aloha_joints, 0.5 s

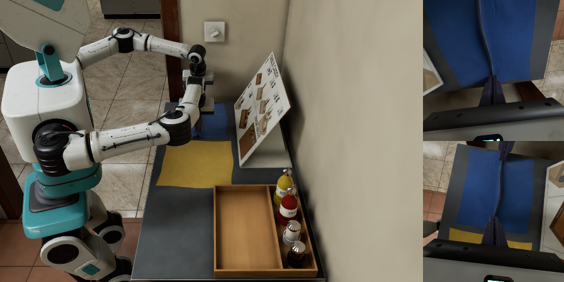R joints 91 5 -98 70 -84 64 -5, 530 99 30, 11 32 -94, 94 -34 0, 2. L joints 95 32 -103 66 -94 84 -75, 602 293 27, 7 20 -98, -94 34 0, 2. Torso joints 360. Base. Camera 186 -1023 885, 27 74 -62, 94 -34 -1
[1.650, 0.557, -1.805, 1.152, -1.636, 1.471, -1.316, 0.01, 1.591, 0.079, -1.705, 1.230, -1.473, 1.114, -0.091, 0.02, 0.360, 0.000, 0.000, 0.000]

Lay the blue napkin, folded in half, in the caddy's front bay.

[1.653, 0.557, -1.804, 1.151, -1.634, 1.476, -1.318, 0.00, 1.581, 0.077, -1.710, 1.226, -1.479, 1.104, -0.093, 0.06, 0.360, 0.000, 0.000, 0.000]
